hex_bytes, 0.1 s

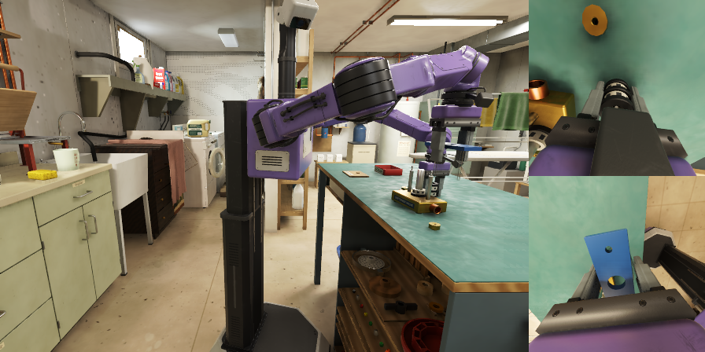R 461 99 665, 0 100 0, -99 0 -12, 58. L 639 291 996, 0 100 0, 99 0 12, 46. Base. Camera 307, 0 22 98, 100 0 0

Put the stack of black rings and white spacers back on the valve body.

8008008008008008006C87FB80675C80080080099C800800800
